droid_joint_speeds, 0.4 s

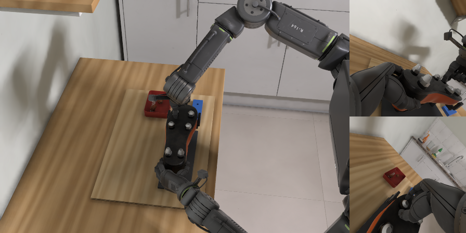R joints 114 21 -141 89 92 -80 143, 555 -235 150, 0 0 -100, 11 -99 0, 16, tips 13 19 104, 13 59 105, 6 36 62, -8 34 55, -18 33 50. L joints 18 15 -34 93 62 -28 41, 532 -57 107, -1 -97 -26, -100 1 0, 59, tips 13 -5 105, 17 -77 106, 3 -77 106, -11 -75 102, -23 -73 92. Torso joints 715. Base. Camera 408 816 1118, 10 -72 -68, -99 -14 0

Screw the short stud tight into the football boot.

[0.18, 0.26, -0.11, 0.54, -0.72, 0.51, -0.58, 0.81, 0.000, 0.000, 0.000, 0.000, 0.000, 0.000, 0.000, 0.000, 0.000, 0.000, 0.000, 0.000, 0.000, 0.000, 0.000, 0.00, 0.00, 0.00, 0.00, -0.01, 0.00, 0.01, 0.45, 0.000, 0.000, 0.000, 0.000, 0.000, 0.000, 0.000, 0.000, 0.000, 0.000, 0.000, 0.000, 0.000, 0.000, 0.000, -0.001, 0.000, 0.000, 0.000]
